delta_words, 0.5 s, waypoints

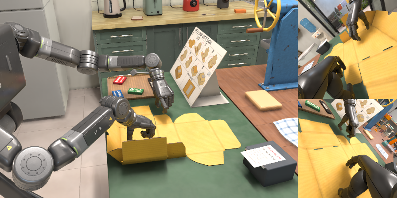R -52 653 848, -1 100 0, 76 1 65, 70, tips 15 4 124, 24 90 125, 7 90 125, -10 40 66, -21 39 59. L 36 655 1056, 4 99 -10, -35 10 93, 28, tips 16 -17 106, 16 -77 108, 6 -44 74, -10 -40 66, -21 -39 59. Base. Camera 688, -1 49 87, 100 3 0

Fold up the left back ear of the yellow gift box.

R left 1 down 37 tipaway 0 open 1t500500500i500500500m500500500r500500500l501500499 L down 33 near 2 open 1t500500500i500500500m500500500r500500500l500500500 B500500500
